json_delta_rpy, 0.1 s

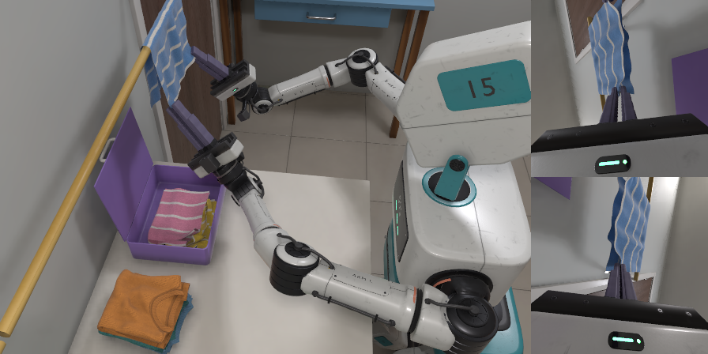R 657 -371 339, 62 26 74, -77 -1 64, 2. L 650 -157 338, 64 -26 72, 75 0 -67, 8. Base. Camera 337 663 1054, 9 -66 -74, -99 -13 0

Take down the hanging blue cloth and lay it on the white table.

{"right": {"position": {"x": -4.2, "y": -0.5, "z": 2.1}, "rotation": {"roll": 0.1, "pitch": 1.3, "yaw": 0.0}, "grip": 0.00}, "left": {"position": {"x": -3.8, "y": 0.5, "z": 2.7}, "rotation": {"roll": -0.2, "pitch": 1.2, "yaw": 0.0}, "grip": 0.05}}
